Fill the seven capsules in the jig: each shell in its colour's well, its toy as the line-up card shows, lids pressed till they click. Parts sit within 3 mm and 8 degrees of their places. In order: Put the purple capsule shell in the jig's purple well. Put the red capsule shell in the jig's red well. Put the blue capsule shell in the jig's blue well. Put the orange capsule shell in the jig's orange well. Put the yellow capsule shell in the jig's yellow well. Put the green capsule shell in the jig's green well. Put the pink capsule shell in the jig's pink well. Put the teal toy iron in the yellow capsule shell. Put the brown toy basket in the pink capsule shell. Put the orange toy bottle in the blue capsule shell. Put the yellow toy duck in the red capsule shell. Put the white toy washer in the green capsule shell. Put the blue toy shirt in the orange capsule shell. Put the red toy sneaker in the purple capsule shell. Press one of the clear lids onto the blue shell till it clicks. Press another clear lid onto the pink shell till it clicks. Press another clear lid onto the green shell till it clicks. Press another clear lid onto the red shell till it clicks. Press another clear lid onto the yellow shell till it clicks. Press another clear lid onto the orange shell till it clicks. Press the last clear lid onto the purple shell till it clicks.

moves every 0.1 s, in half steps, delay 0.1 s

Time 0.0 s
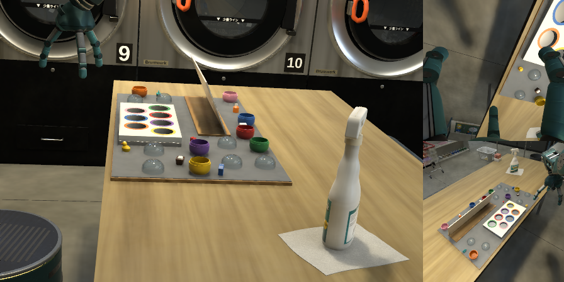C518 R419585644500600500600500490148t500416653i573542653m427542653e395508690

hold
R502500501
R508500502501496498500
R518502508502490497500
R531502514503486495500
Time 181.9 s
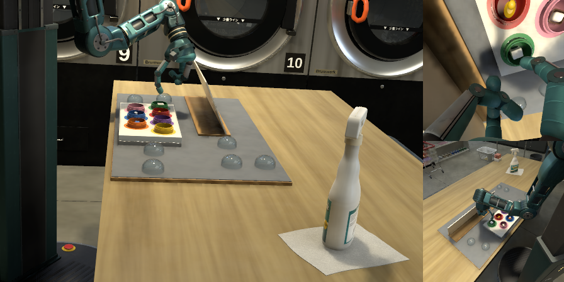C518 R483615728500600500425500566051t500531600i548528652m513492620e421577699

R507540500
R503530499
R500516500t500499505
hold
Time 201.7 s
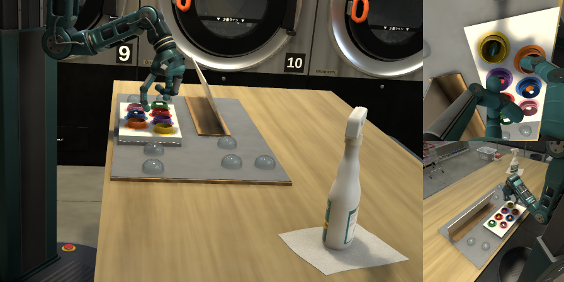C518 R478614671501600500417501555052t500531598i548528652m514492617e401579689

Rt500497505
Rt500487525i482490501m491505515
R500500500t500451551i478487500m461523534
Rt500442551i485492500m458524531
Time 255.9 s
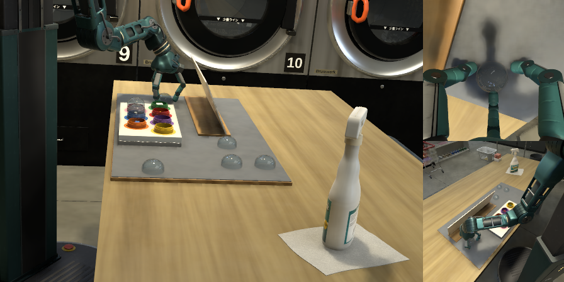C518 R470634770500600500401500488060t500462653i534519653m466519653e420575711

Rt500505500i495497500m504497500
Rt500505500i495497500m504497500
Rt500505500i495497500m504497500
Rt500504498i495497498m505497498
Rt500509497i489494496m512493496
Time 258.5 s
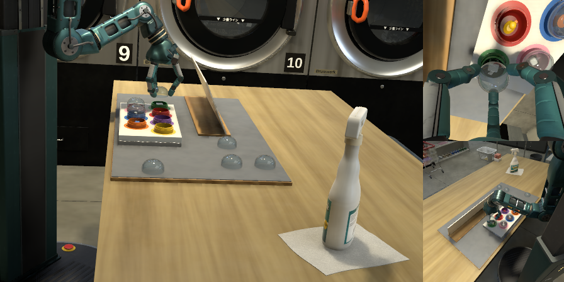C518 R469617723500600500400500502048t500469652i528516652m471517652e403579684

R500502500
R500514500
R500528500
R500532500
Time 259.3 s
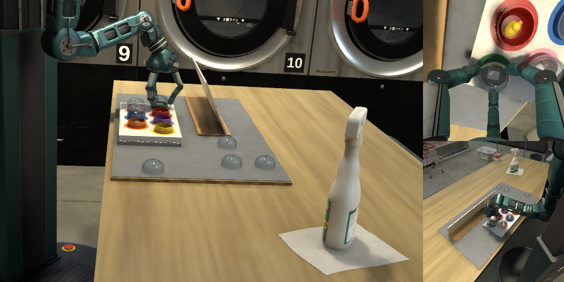C518 R470624723500600500400500502048t500468652i528516652m471517652e401578683

hold
hold
hold
R500502500t500519493i476486488m523486489
R500506500t500523491i471484485m528484486
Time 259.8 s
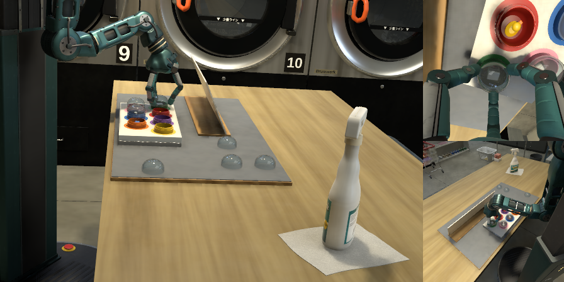C518 R470624723500600500400500502048t500468652i528516652m471517652e401578683

R500508500i471483484
R500512500
R500516500t500523490
R500518500
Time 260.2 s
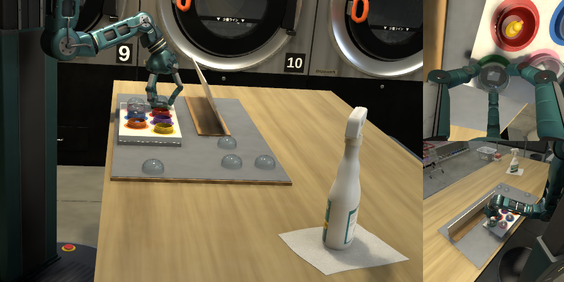C518 R470624723500600500400500502047t500468652i528516652m472516651e401578683

R500520500
R498522499
hold
hold
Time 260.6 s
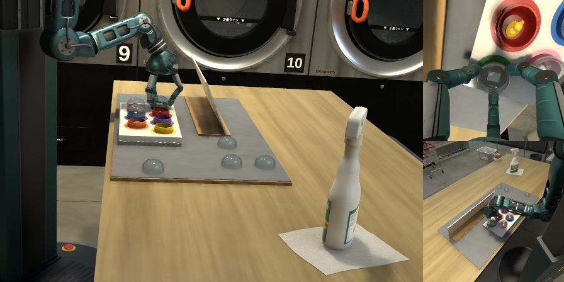C518 R470625723501600500400501502047t500469651i528516651m472516651e401578683

R500510500
R500502500
R500496500
R500490500
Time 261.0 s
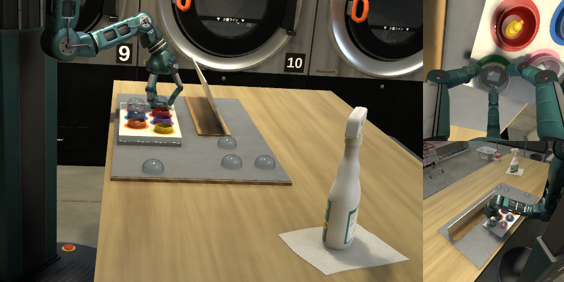C518 R470624723500600500400500502047t500469651i528516651m472516651e401578683

R498490499
R498494499
hold
hold
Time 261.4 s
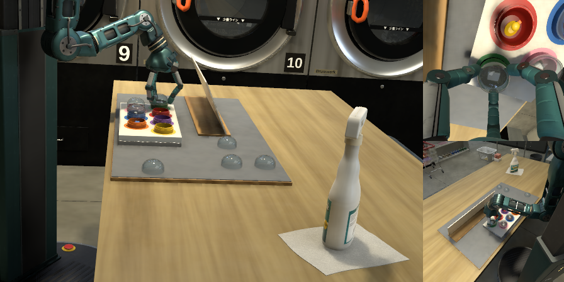C518 R469623723500600500400500502047t500469651i528516651m472516651e401578683

R502506501
R502510501
R502508501
hold
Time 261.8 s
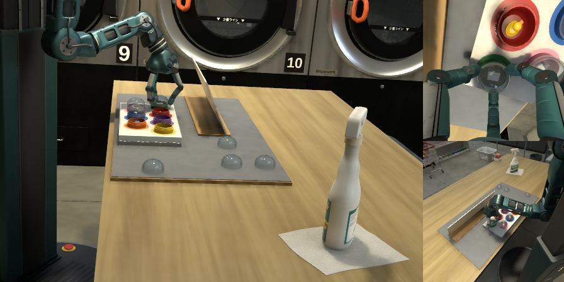C518 R470624723500600500400500502047t500469651i528516651m472516651e401578683

hold
Rt500518494i478487491m522487491
Rt500506499i492495498m508495498
Rt500499500i501500500m499500500
Rt500499500
Rt500499500i501501500m499501500
Rt500498500i501501500m499501500
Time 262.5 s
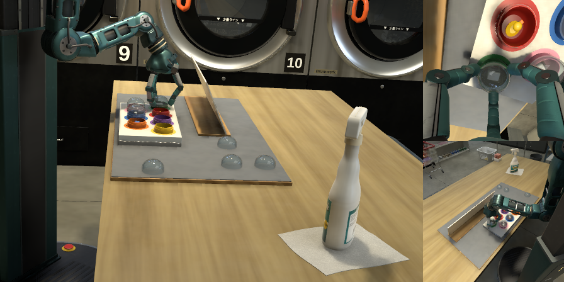C518 R470624723500600500400500502052t500466652i530517652m470517652e401578683

Rt500494500i504503500m495503500
Rt500493500i506503500m494503500
Rm496502500
hold
R500496500
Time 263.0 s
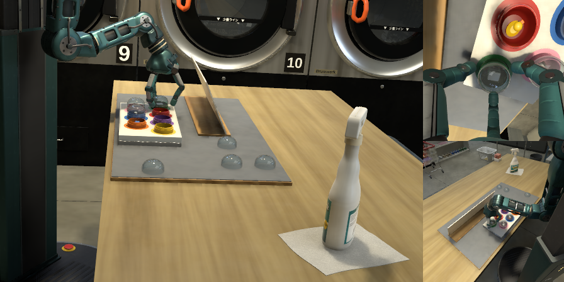C518 R470624723500600500400500502063t500460652i534520652m465520652e401578683

R498472499
R501448491500502500500
R505450456500506500500
R509464417500510500500
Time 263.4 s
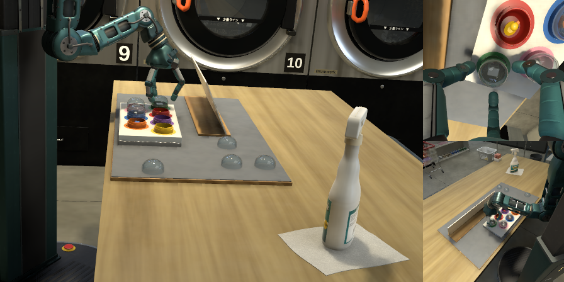C518 R470619722500600500400500502066t500459652i536521652m465520652e402579683

R516482395500514500500
R522494392500516500500
R526502397500520500500
R531506400498524499500
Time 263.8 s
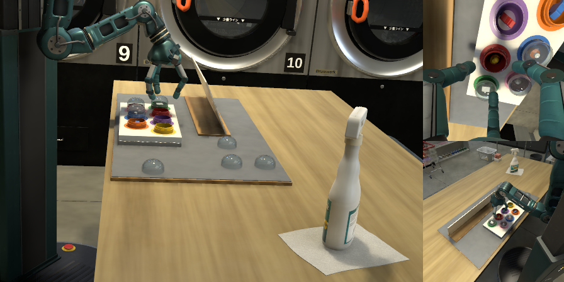C518 R473614702500600501401500512066t500459652i536521652m465520652e396578684

R536510403498530499500
R543514404497534501500
R551518407497534501500
R560518410498530499500
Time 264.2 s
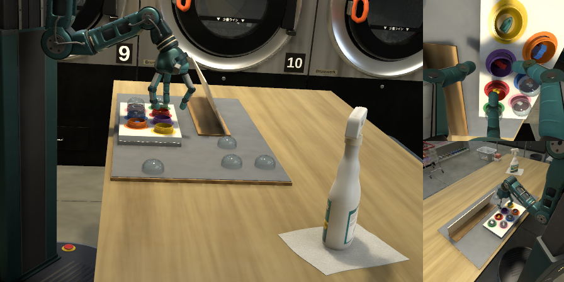C518 R480616681500600501405499533066t500459652i536521652m465520652e401579688

R571520416498526499500
R580522424498522499500
R590522439498522499500
R596520455498524499500
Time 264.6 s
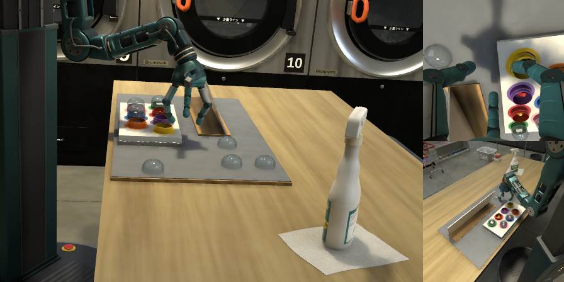C518 R494620663500600501414499551066t500459652i536521652m465520652e417578686

R602516481498530499500
R601510506498534499500
R581502527498530499500
R551496535498524499500
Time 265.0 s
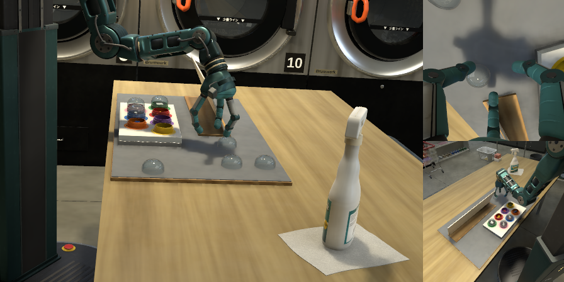C518 R515624657499600501427499568066t500459652i536521652m465520652e438573682

R525496524498514499500
hold
hold
hold
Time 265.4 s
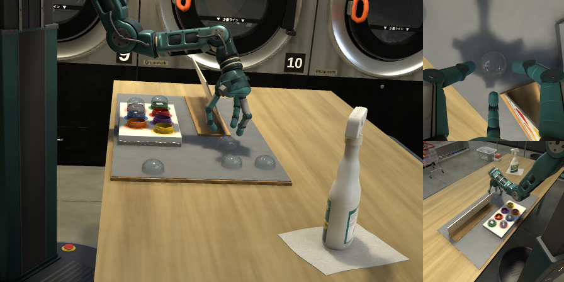C518 R522623662499600500435500576066t500459652i536521652m465520652e446570683

R498522499
R497544498
R497550498
R498542499
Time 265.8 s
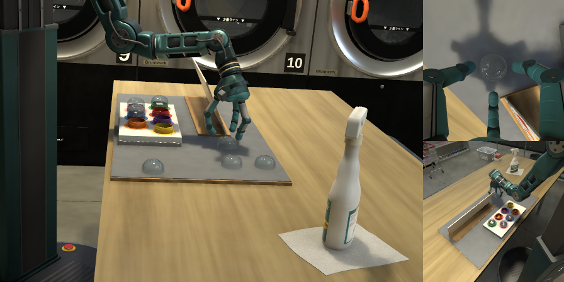C518 R522626662500600500435500576066t500459652i536521652m465520652e445570683

R500524500
hold
hold
hold
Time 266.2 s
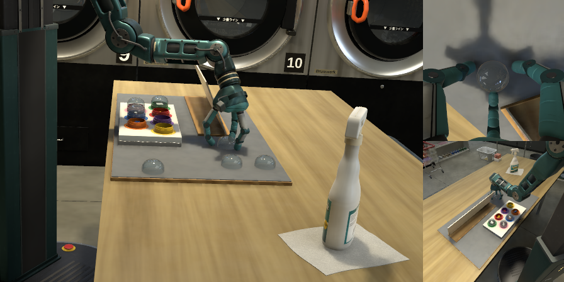C518 R522633662500600500435500576066t500459652i536521652m465520652e445570683

Rt500504500i496498500m504498500
hold
R500502500t500504500
Rt500504500i496498500m503498500
R500500500t500504500i496498500m503498500
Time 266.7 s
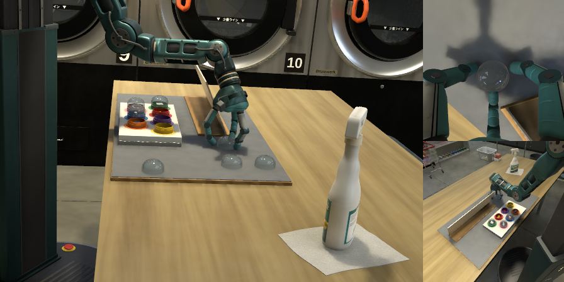C518 R522633662500600500435500576059t500462652i533519652m468519652e445570683

Rt500504500m503498500
Rt500504500i496498500m503498500
Rt500500501i499500500m501500500
Rt500505499i493496498m507496498
Rt500510497i487493496m513493496
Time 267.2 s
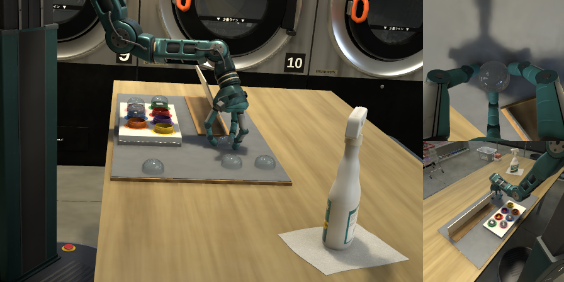C518 R522634662500600500435500576051t500467652i530517652m470517652e445570683

Rt500513495i484491494m516491494
hold
Ri485491494
hold
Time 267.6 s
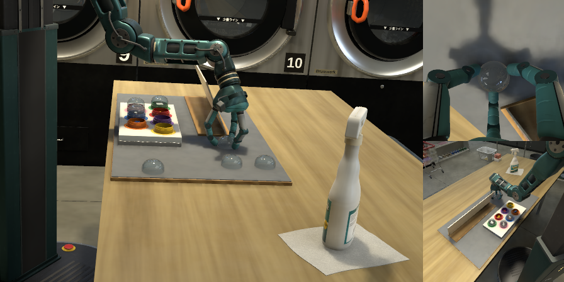C518 R522634662500600500435500576048t500468652i528516652m472516652e445570683

R495490497500498500500
R485472491500494500500
R459462483500488500500
R428462481500478500500
